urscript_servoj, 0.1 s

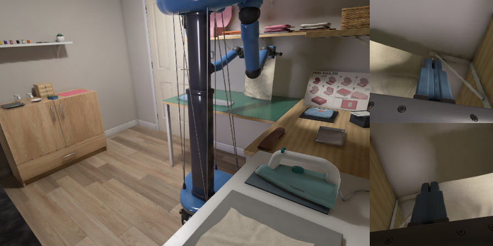R joints -8 16 101 -13 -39 -78, 731 -154 1223, 98 0 -19, -19 0 -98, 2. L joints -17 18 98 -26 -40 -66, 731 85 1224, 98 0 -19, 19 0 98, 2. Torso joints 827. Base. Camera -1204 -821 1380, 70 62 -36, 65 -76 -6
servoj([-0.1428, 0.2813, 1.7668, -0.2290, -0.6795, -1.3671]) # right
rq_move(250) # right
servoj([-0.2942, 0.3214, 1.7093, -0.4570, -0.7067, -1.1572]) # left
rq_move(249) # left
set_torso([0.827])
set_base([0.000, 0.000, 0.0000])

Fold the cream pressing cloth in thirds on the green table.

servoj([-0.1435, 0.3343, 1.6726, -0.2452, -0.6303, -1.3439]) # right
rq_move(254) # right
servoj([-0.2749, 0.3696, 1.6212, -0.4558, -0.6555, -1.1505]) # left
rq_move(255) # left
set_base([0.000, 0.000, -0.0001])
